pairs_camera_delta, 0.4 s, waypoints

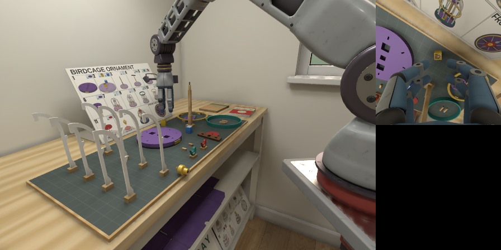R -89 -74 884, 3 94 33, 1 -33 94, 31, tips 18 -24 146, 18 24 146, -18 24 146, -18 -24 147. Base. Camera 1105, -2 -95 -33

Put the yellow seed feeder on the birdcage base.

position x=-1 y=+47 z=+16 rotation rx=-0.6 ry=+0.3 rz=+0.5 grip=+1 thumb thumb_x=+0 thumb_y=+0 thumb_z=+0 index index_x=+0 index_y=+0 index_z=+0 middle middle_x=+0 middle_y=+0 middle_z=+0 ring ring_x=+0 ring_y=+1 ring_z=+0 | base forward=+0 left=+0 turn_left=+0.0
